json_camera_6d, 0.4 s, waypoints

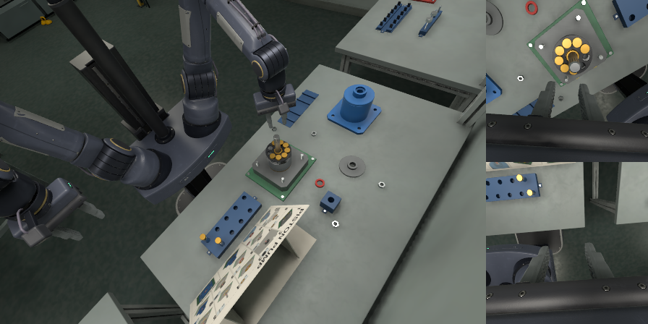R -345 138 527, 20 50 84, -65 71 -27, 50. L 108 -126 752, 20 51 84, -97 23 9, 33. Base. Camera 1649, -19 -50 -84
{"right": {"position": [-0.345, 0.138, 0.527], "rotation": [0.737, 0.491, -0.464, -0.647, 0.711, -0.274], "gripper": 0.050}, "left": {"position": [0.108, -0.126, 0.752], "rotation": [0.151, 0.830, -0.537, -0.969, 0.233, 0.087], "gripper": 0.033}, "base": [0.000, 0.000, 0.000]}

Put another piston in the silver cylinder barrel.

{"right": {"position": [-0.345, 0.138, 0.527], "rotation": [0.737, 0.491, -0.464, -0.647, 0.711, -0.275], "gripper": 0.050}, "left": {"position": [0.060, -0.065, 0.726], "rotation": [0.152, 0.832, -0.534, -0.969, 0.232, 0.086], "gripper": 0.033}, "base": [0.000, 0.000, 0.000]}
